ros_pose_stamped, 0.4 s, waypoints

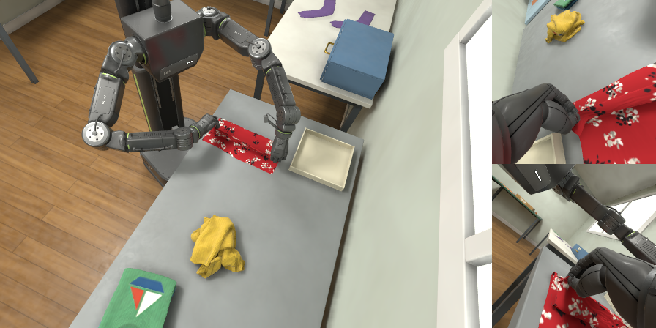R 382 -32 855, -11 57 -81, -15 80 58, 0, tips 13 42 101, 18 48 106, 4 47 105, -11 43 103, -23 43 92. L 668 59 856, -15 19 -97, -58 78 24, 0, tips 13 -41 100, 14 -52 105, 4 -47 105, -10 -44 102, -24 -45 92. Base. Camera 1001 -535 1797, -33 43 -84, 68 73 10
right_pose: {position: {x: 0.3824, y: -0.0318, z: 0.8548}, orientation: {x: 0.091, y: -0.948, z: -0.303, w: 0.030}}
right_gripper: {position: 0.0000}
right_thumb: {thumb_x: 0.0132, thumb_y: 0.0415, thumb_z: 0.1007}
right_index: {index_x: 0.0181, index_y: 0.0476, index_z: 0.1055}
right_middle: {middle_x: 0.0036, middle_y: 0.0473, middle_z: 0.1050}
right_ring: {ring_x: -0.0107, ring_y: 0.0426, ring_z: 0.1031}
right_little: {little_x: -0.0233, little_y: 0.0434, little_z: 0.0921}
left_pose: {position: {x: 0.6681, y: 0.0594, z: 0.8558}, orientation: {x: 0.312, y: -0.943, z: -0.113, w: 0.041}}
left_gripper: {position: 0.0000}
left_thumb: {thumb_x: 0.0128, thumb_y: -0.0411, thumb_z: 0.1003}
left_index: {index_x: 0.0139, index_y: -0.0518, index_z: 0.1052}
left_middle: {middle_x: 0.0036, middle_y: -0.0474, middle_z: 0.1045}
left_ring: {ring_x: -0.0102, ring_y: -0.0439, ring_z: 0.1023}
left_little: {little_x: -0.0236, little_y: -0.0454, little_z: 0.0919}
base: {forward: 0.0000, left: 0.0000, turn_left: 0.000}

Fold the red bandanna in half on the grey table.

right_pose: {position: {x: 0.3818, y: -0.0319, z: 0.8531}, orientation: {x: 0.091, y: -0.948, z: -0.303, w: 0.031}}
right_thumb: {thumb_x: 0.0173, thumb_y: 0.0649, thumb_z: 0.0854}
right_index: {index_x: 0.0162, index_y: 0.0274, index_z: 0.0955}
right_middle: {middle_x: 0.0034, middle_y: 0.0383, middle_z: 0.1007}
right_ring: {ring_x: -0.0100, ring_y: 0.0419, ring_z: 0.1026}
right_little: {little_x: -0.0231, little_y: 0.0443, little_z: 0.0921}
left_pose: {position: {x: 0.6683, y: 0.0594, z: 0.8545}, orientation: {x: 0.314, y: -0.942, z: -0.114, w: 0.039}}
left_thumb: {thumb_x: 0.0173, thumb_y: -0.0628, thumb_z: 0.0872}
left_index: {index_x: 0.0168, index_y: -0.0314, index_z: 0.0967}
left_middle: {middle_x: 0.0037, middle_y: -0.0399, middle_z: 0.1010}
left_ring: {ring_x: -0.0102, ring_y: -0.0438, ring_z: 0.1023}
left_little: {little_x: -0.0226, little_y: -0.0459, little_z: 0.0919}
base: {forward: -0.0001, left: 0.0001, turn_left: 0.000}
